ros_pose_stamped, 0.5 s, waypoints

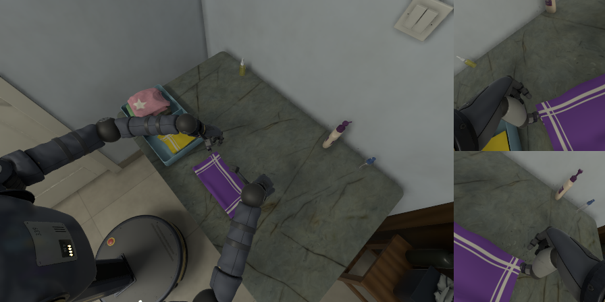R 686 -184 76, -16 13 -98, 99 4 -16, 20, tips 15 23 124, 15 71 125, 6 43 75, -10 41 66, -21 39 59. L 675 66 76, -15 -15 -98, -99 -4 15, 19, tips 15 -23 125, 15 -71 125, 7 -43 74, -10 -41 66, -22 -39 59. Base. Camera 473 -303 876, 26 36 -90, 79 -62 -2
right_pose: {position: {x: 0.6856, y: -0.1839, z: 0.0761}, orientation: {x: -0.691, y: -0.715, z: 0.009, w: 0.105}}
right_gripper: {position: 0.0197}
right_thumb: {thumb_x: 0.0153, thumb_y: 0.0225, thumb_z: 0.1245}
right_index: {index_x: 0.0154, index_y: 0.0710, index_z: 0.1251}
right_middle: {middle_x: 0.0064, middle_y: 0.0434, middle_z: 0.0746}
right_ring: {ring_x: -0.0095, ring_y: 0.0405, ring_z: 0.0658}
right_little: {little_x: -0.0213, little_y: 0.0391, little_z: 0.0594}
left_pose: {position: {x: 0.6746, y: 0.0657, z: 0.0765}, orientation: {x: 0.720, y: -0.686, z: -0.003, w: 0.104}}
left_gripper: {position: 0.0194}
left_thumb: {thumb_x: 0.0151, thumb_y: -0.0226, thumb_z: 0.1247}
left_index: {index_x: 0.0154, index_y: -0.0708, index_z: 0.1253}
left_middle: {middle_x: 0.0066, middle_y: -0.0432, middle_z: 0.0737}
left_ring: {ring_x: -0.0098, ring_y: -0.0407, ring_z: 0.0662}
left_little: {little_x: -0.0216, little_y: -0.0394, little_z: 0.0594}
base: {forward: 0.0000, left: 0.0000, turn_left: 0.000}

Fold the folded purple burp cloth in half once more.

right_pose: {position: {x: 0.6823, y: -0.1847, z: 0.0852}, orientation: {x: -0.690, y: -0.718, z: -0.017, w: 0.084}}
right_gripper: {position: 0.0195}
right_thumb: {thumb_x: 0.0152, thumb_y: 0.0226, thumb_z: 0.1245}
right_index: {index_x: 0.0153, index_y: 0.0716, index_z: 0.1251}
right_middle: {middle_x: 0.0063, middle_y: 0.0434, middle_z: 0.0741}
right_ring: {ring_x: -0.0096, ring_y: 0.0406, ring_z: 0.0655}
right_little: {little_x: -0.0208, little_y: 0.0394, little_z: 0.0593}
left_pose: {position: {x: 0.6702, y: 0.0647, z: 0.0852}, orientation: {x: 0.720, y: -0.689, z: 0.021, w: 0.081}}
left_gripper: {position: 0.0193}
left_thumb: {thumb_x: 0.0153, thumb_y: -0.0226, thumb_z: 0.1247}
left_index: {index_x: 0.0154, index_y: -0.0706, index_z: 0.1253}
left_middle: {middle_x: 0.0065, middle_y: -0.0434, middle_z: 0.0741}
left_ring: {ring_x: -0.0099, ring_y: -0.0407, ring_z: 0.0663}
left_little: {little_x: -0.0214, little_y: -0.0394, little_z: 0.0594}
